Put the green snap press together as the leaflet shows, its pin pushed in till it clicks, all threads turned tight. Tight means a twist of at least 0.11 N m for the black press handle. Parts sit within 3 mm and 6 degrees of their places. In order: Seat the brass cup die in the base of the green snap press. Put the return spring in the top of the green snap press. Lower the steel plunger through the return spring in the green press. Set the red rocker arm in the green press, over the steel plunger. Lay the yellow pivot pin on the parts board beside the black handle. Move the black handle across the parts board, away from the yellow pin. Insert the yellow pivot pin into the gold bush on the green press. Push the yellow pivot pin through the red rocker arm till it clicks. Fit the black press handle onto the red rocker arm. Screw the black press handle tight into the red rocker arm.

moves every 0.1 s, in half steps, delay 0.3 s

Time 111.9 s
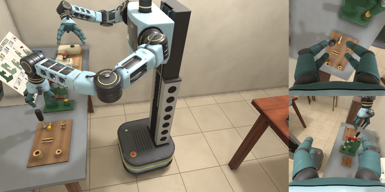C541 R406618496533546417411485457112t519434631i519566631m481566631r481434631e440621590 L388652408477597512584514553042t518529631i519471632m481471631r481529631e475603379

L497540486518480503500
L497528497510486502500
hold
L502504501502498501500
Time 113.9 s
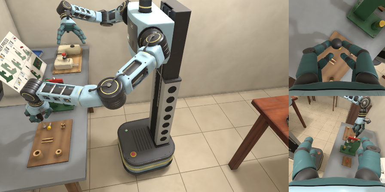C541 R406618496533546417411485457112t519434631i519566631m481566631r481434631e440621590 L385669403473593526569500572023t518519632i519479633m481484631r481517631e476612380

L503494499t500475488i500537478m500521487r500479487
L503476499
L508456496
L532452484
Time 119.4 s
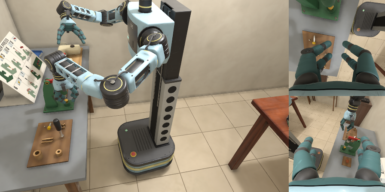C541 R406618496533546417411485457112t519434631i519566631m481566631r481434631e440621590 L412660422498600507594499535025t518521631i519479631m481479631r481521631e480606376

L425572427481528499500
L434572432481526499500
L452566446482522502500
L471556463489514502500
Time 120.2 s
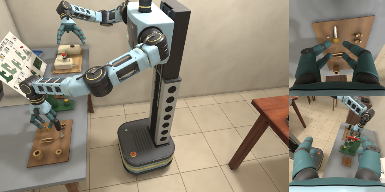C541 R406618496533546417411485457112t519434631i519566631m481566631r481434631e440621590 L388684402502599489600499507025t518521631i519479631m481479631r481521631e461611396

hold
hold
hold
hold
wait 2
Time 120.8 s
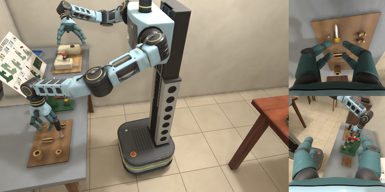C541 R406618496533546417411485457112t519434631i519566631m481566631r481434631e440621590 L388685401501599488600500506025t518521631i519479631m481479631r481521631e461612397

L503512497500490500500
L507524494500480500500
L507530494500482500500
L507530494t500495500i500504500m500504500r500495500
L503524497
L503516497t500495500m500504500r500495500
L503508499t500495500i500504500m500504500r500495500
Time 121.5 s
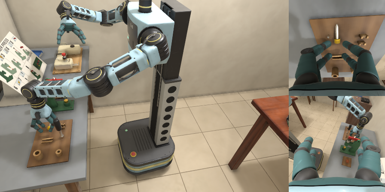C541 R406618496533546417411485457112t519434631i519566631m481566631r481434631e440621590 L388688400502599488599500514025t518521631i519479631m481479631r481521631e461614398

Lt500495500i500504500m500504500r500495500
Lt500495500i500504500m500504500r500495500
Lt500499500i500499500m500504500r500495500
Lm500504500r500495500
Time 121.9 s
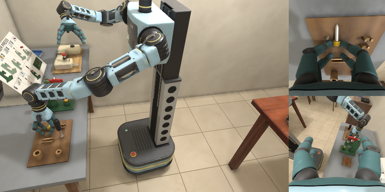C541 R406618496533546417411485457112t519434631i519566631m481566631r481434631e440621590 L388692400502599488599500516015t518515631i519483631m481484631r481515631e460615400

Lm500504500r500495500
Lm500504500r500495500
Lm500504500r500496500
Lm500504500
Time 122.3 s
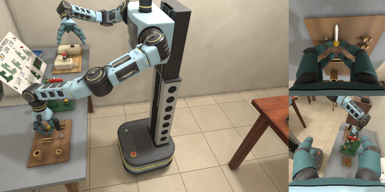C541 R406618496533546417411485457112t519434631i519566631m481566631r481434631e440621590 L388692400502599488599500515013t518513631i519483631m481488631r481510631e460615400

Lm500505500
Lt500494498i500508498m500508497r500491496
Lt500489496i500517494m500515492r500483491
Lt500485493i500522490m500521487r500477486
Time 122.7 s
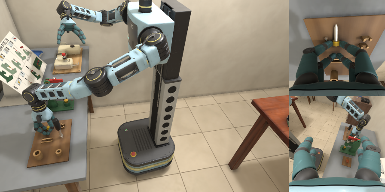C541 R406618496533546417411485457112t519434631i519566631m481566631r481434631e440621590 L388692400502599488599500516014t518513631i519483631m481492631r481506632e460615400

L503496499m500520488
L504478501501500503500t500486493i500521490m500520488r500478487
L505454504500500504500t500486494
L506426517502498511500
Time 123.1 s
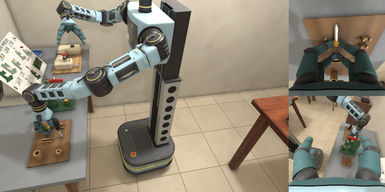C541 R406618496533546417411485457112t519434631i519566631m481566631r481434631e440621590 L388692400502599488599500516009t518511630i519485630m481494631r481504631e460615400

L507406533504498518500
L506396547506498524500
L505392555508500524500
L505394562508500524500
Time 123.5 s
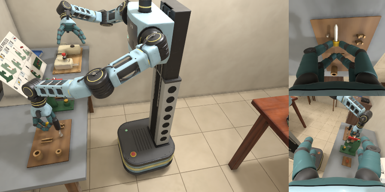C541 R406618496533546417411485456112t519434631i519566631m481566631r481434631e440621590 L388684402498599488599504516009t518511630i519485630m481494631r481504631e463613395

L504396563508500524500
L503402567506498524500
L501416566507498522500
L498442563504500517500
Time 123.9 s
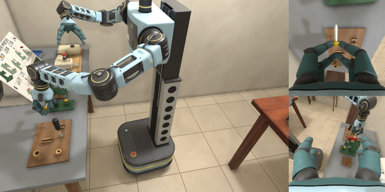C541 R406618496533546417411485456112t519434631i519566631m481566631r481434631e440621590 L388665411482598492597519517009t518511630i519485630m481494631r481504631e468607386

L496468552505500510500
L496486535502500505500
hold
hold
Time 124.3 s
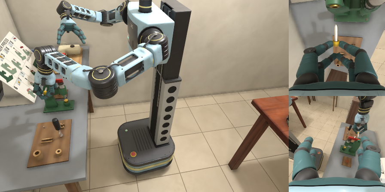C541 R406618496533546417411485456112t519434631i519566631m481566631r481434631e440621590 L388652423471595495594530518009t518511630i519485630m481494631r481504631e469602384

hold
hold
L503498503
L501498509502498501500
L499498515
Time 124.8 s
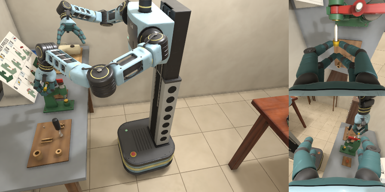C541 R406618496533546417411485456112t519434631i519566631m481566631r481434631e440621590 L387651426469595496593531518009t518511630i519485630m481494631r481504631e467602385

L497500518
L499500519
L499500519
L500498517
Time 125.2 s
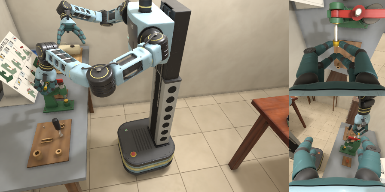C541 R406618496533546417411485457112t519434631i519566631m481566631r481434631e440621590 L387651428469595496593531520009t518511630i519485630m481494631r481504631e467602386

L500498513
L501498509
hold
hold
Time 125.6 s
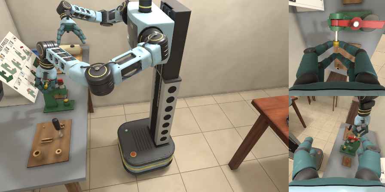C541 R406618496533546417411485457112t519434631i519566631m481566631r481434631e440621590 L386651431469595496593531520009t518511630i519485630m481494631r481504631e465602388

hold
L502498507t501484492i500525487m500524485r500475484
L501498509t501482491i500529484m500527482r500471481
Lt501481490i500530483m500528481r500471480
Lr500471480
hold
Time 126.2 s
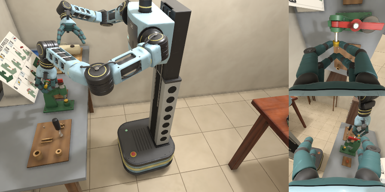C541 R406618496533546417411485456112t519434631i519566631m481566631r481434631e440621590 L386651431469595496593531520009t518510630i519485630m481494631r481504631e465602388

hold
L500500511
L501500513
hold
L502498507
hold
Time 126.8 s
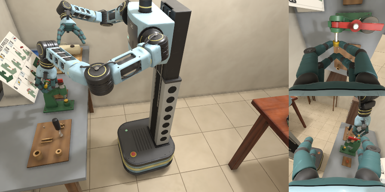C541 R406618496533546417411485456112t519434631i519566631m481566631r481434631e440621590 L386651431469595496593531520009t518510630i519485630m481494631r481504631e465602388

hold
L501498509
L500498513
L498498516
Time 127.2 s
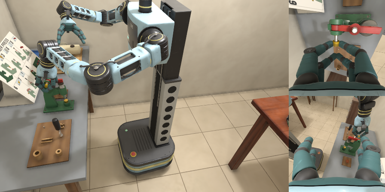C541 R406618496533546417411485457112t519434631i519566631m481566631r481434631e440621590 L386651433469595496593531520009t519510630i519485630m481494631r481504631e464602389

L499498521
hold
hold
hold
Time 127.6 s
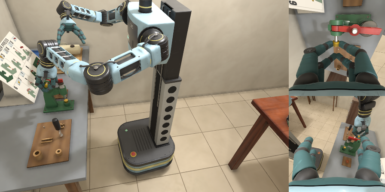C541 R406618496533546418411485456112t519434631i519566631m481566631r481434631e440621590 L386651433469595496593531520009t518510630i519485630m481494631r481504631e464602389

hold
L500498511t501476486i500537475m500535473r500464471
L502498505t501475485i500539473m500536471r500463469
L504498501m500536470
L502498501t500480490i500531482m500529480r500470479
